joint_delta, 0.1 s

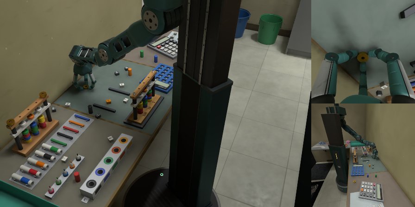R joints 77 43 30 -36 -48 -118, 152 -546 16, 0 1 -100, 51 86 0, 33, tips 0 -25 152, 21 12 151, -21 12 151. Torso joints 709. Base. Camera 654 757 1008, -45 -63 -63, -81 59 0

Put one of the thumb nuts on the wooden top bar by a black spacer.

R500502495497504504506t500498502i504502502m497502502 B500500500
